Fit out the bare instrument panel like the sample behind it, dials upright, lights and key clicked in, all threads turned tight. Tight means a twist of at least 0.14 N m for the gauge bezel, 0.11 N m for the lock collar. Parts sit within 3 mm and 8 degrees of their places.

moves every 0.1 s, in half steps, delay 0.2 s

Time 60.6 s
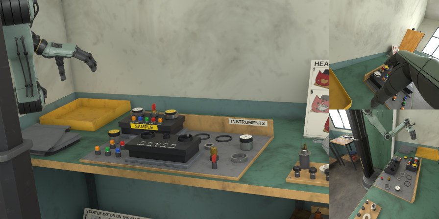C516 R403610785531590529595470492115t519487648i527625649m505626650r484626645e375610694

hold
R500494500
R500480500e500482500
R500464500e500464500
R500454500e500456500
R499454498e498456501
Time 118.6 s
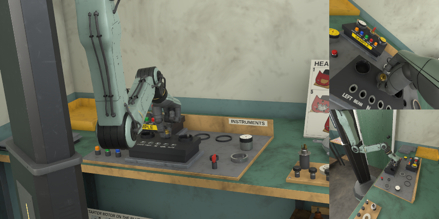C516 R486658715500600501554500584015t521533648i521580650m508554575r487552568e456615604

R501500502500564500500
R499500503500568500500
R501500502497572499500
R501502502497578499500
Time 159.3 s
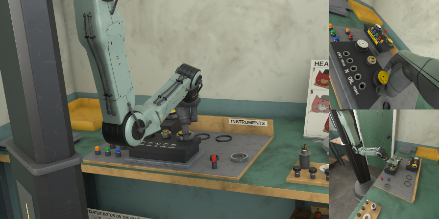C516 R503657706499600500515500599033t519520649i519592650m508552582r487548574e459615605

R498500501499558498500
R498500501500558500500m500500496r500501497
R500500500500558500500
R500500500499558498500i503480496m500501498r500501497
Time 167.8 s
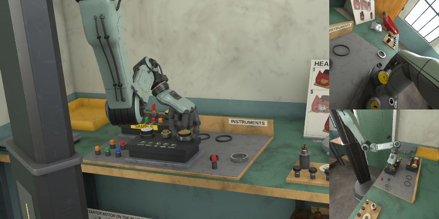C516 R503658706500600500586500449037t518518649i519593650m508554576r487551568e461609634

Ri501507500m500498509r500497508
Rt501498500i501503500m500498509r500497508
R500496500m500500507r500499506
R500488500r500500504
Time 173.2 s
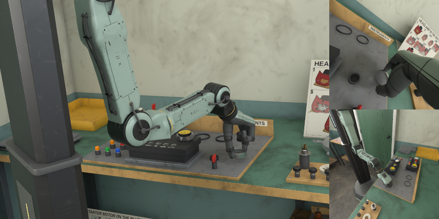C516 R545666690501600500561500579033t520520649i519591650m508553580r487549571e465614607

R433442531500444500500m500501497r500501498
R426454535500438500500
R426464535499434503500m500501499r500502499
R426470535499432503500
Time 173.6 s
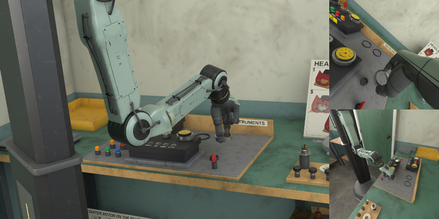C516 R532655696501600500527500596033t520520649i519591650m508553576r487550569e466614608

R423474534499432503500
R423478534499432503500
R421484534499430503500
R422486536500430504500
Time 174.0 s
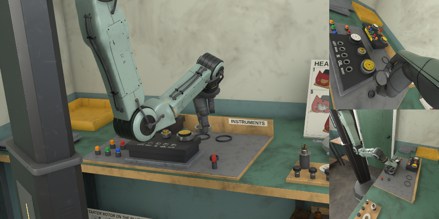C516 R515649703501600500476501597034t520520649i519591650m508554576r487552568e470613614

R422488536500432504500
R420490537501432502500
R418494536501434502500
R416496537499436503500
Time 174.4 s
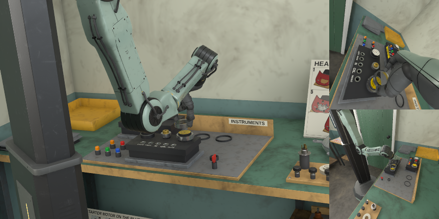C516 R495646712501600501426500567034t520520649i519591650m508554576r487552568e474610625

R412498538498440501500
R413502540498444501500
R421508534499456503500
R436510528501468502500
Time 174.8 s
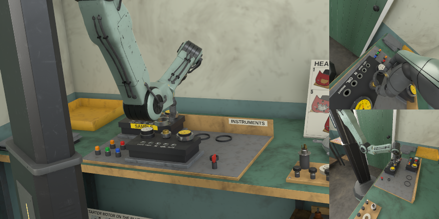C516 R479646719501600500406501533034t520520649i519591650m508554576r487552568e473605638

R460514518501480502500
R482516508501490502500
R495512502
R500506500
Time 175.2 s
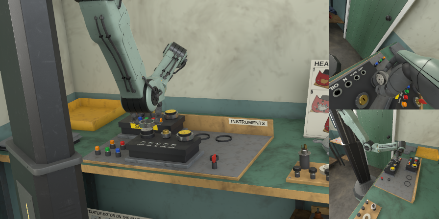C516 R469649724500600500401500516034t520520649i519591650m508554576r487552568e471603644

R499504498
hold
R500500500
hold
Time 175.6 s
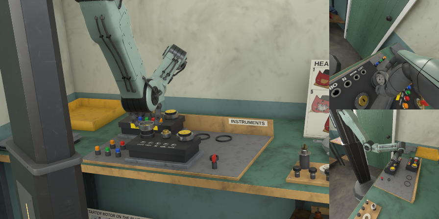C516 R469650724500600500401500516034t520520649i519591650m508554576r487552568e471603643

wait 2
R500504500
R500510500
R500518500
R500522500
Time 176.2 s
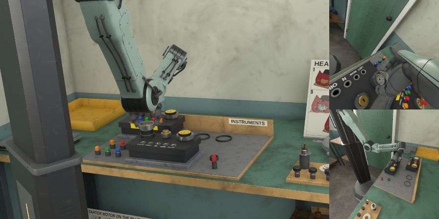C516 R469651724500600500401500516034t520520649i519591650m508554576r487552568e471603643

R500522500
R500520500
R500512500
R500506500
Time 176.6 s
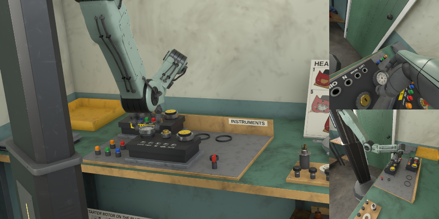C516 R469656724500600500401500516034t520520649i519591650m508554576r487552568e471603643

hold
R502502499
hold
hold
R502502499500524500500
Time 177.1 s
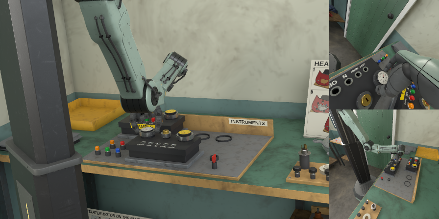C516 R469657724500600500401500516033t520520649i519591650m508554576r487552568e471603643

R502502499500552500500
R502502499500570500500
R502502499500582500500
R502502499500584500500
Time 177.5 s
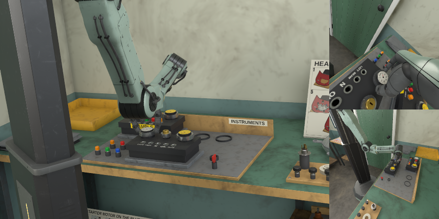C516 R469657724500600500412500547033t520520649i519591650m508554576r487552568e469608634

R501502497502578499500
R501502497502574499500
R501502497502570499500
R501502497502564499500
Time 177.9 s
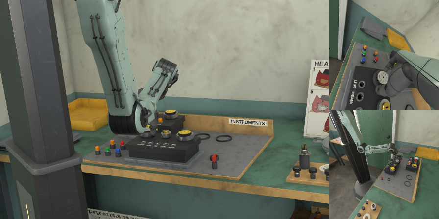C516 R469657724500600500460500592033t520520649i519591650m508554576r487552568e462613619

R501502497500560500500
R502502499500560500500
R499502498502560499500
R499500498501560497500
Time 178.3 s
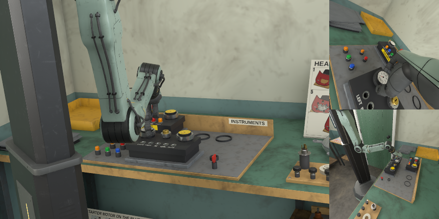C516 R469657724499600500499500600033t520520649i519591650m508554576r487552568e458614611

R499502498499558498500
R499502498500560500500
R499502498500560500500
R499502498500560500500
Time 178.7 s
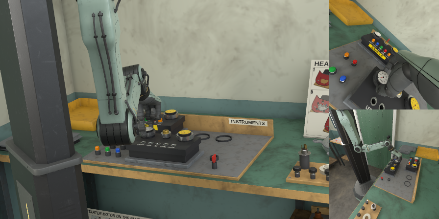C516 R469657723500600500549500587033t519520649i519592650m508554576r487552568e456615610

R499502498499564498500
R499502498499568498500
R500502500498572501500
R500502500498576501500
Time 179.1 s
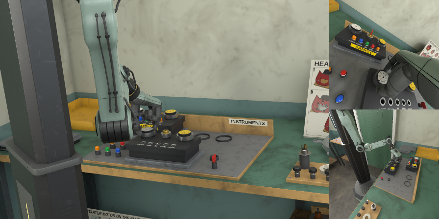C516 R469657723500600501585500553033t520520649i519592650m508554576r487552568e453614617

R498502501497582499500
R498502501498584501500t500515498i502485498
R498502501500574500500t500505500i501495500
R500500500498558501500t500499500i500501500
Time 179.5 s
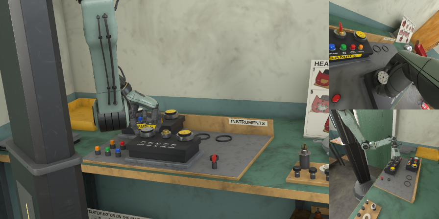C516 R469657723500600501600500501033t520520649i519591650m508554576r487552568e450609633

R500500500498532501500
R500502500498510501500t501499500
Ri500501500
R500500500500500500500t501497500i500502500
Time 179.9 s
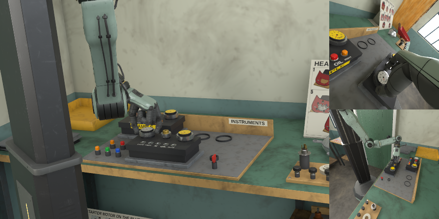C516 R469657723500600500596500473037t519518649i519594650m508554576r487552568e449605642

Rt500494500i500506500m500499504r500499503
Rm500500507r500499506
Rt500497500i500503500m500500507r500499506
R500498500500496500500m500500507r500499506
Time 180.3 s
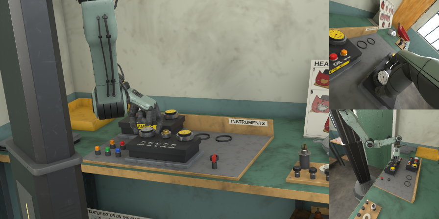C516 R469657723500600500596500473044t520512649i519599650m508553581r487551572e449605642

R500500500500476500500t500501500m500499506r500498505
R500500500500452500500m500499505r500498505
R501500497500432500500
R501500497500420500500
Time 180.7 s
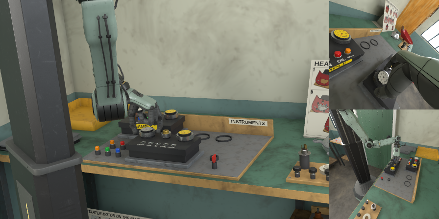C516 R469657723500600500600500492044t520513649i519599650m508552588r487549578e449608637

R502500499500420500500
R502500499503424501500
R502502499503426501500
R500500500503430501500
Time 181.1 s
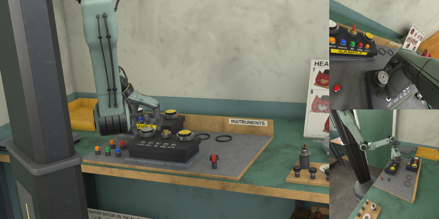C516 R469657723500600499583500555043t520513649i519599650m508552589r487548580e453613620

R500500500503436501500
R502500499502440499500
R502500499500442500500
R501500502501442502500
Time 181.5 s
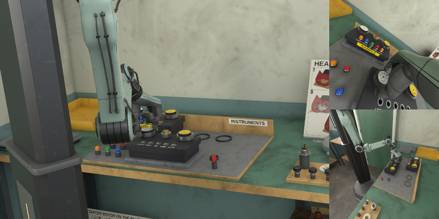C516 R469657723501600500552500585043t520513649i519599650m508552589r487548580e455615611

R501500502501442502500
R502500499501442502500
R500500500501442502500
R500500500500442500500
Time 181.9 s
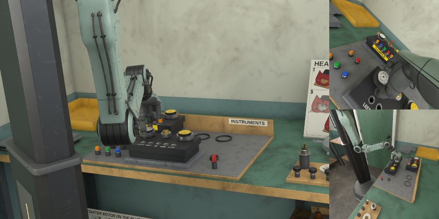C516 R469657723500600500504500600043t520513649i519599650m508552589r487548580e457615609

R501500502500440500500
R501502502500438500500
R500500500500436500500
R500500500498432501500
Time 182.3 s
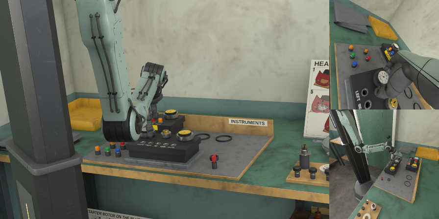C516 R469657724500600500465500594043t520513649i519599650m508552589r487548580e460614616

R500500500498428501500
R501500502498422501500
R501500502498418501500
R500500500498414501500
